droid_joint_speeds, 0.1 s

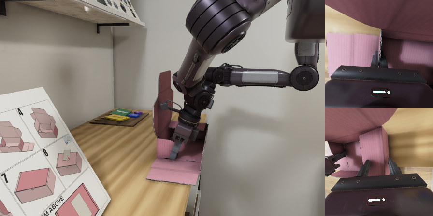R joints -8 -3 2 100 -58 -68 49, 430 -89 875, 26 35 -90, 16 -94 -32, 54. L joints 49 35 -93 93 -47 -50 140, 432 125 817, 33 6 -94, 19 -98 0, 3. Torso joints 864. Base. Camera 167 857 1137, 38 -90 -20, -92 -39 2

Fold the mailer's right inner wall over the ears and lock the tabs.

[0.00, 0.00, 0.00, 0.00, 0.00, 0.00, 0.00, 0.51, 0.00, 0.00, 0.00, 0.00, 0.00, 0.00, 0.00, 1.00, 0.000, 0.000, 0.000, 0.00]
